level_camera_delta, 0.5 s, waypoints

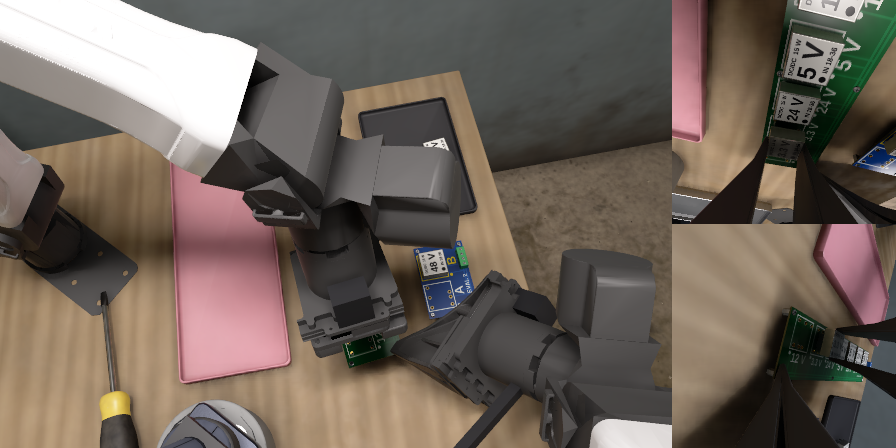R 16 543 112, -61 62 49, -53 -78 34, 0. L -34 527 159, 10 93 -35, 96 0 27, 24. Camera 562, -8 91 41, 100 9 0

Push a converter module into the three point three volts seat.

R500500500 L500503500499500500490
